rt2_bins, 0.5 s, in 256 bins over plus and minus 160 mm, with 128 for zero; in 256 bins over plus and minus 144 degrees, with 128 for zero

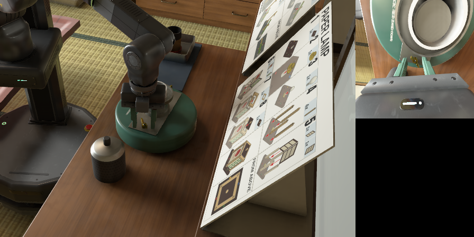R 485 510 82, 0 0 -100, 1 100 0, 39. Camera 1293 582 849, -74 2 -68, -2 100 5

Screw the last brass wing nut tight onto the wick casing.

0 128 128 128 128 128 185 165
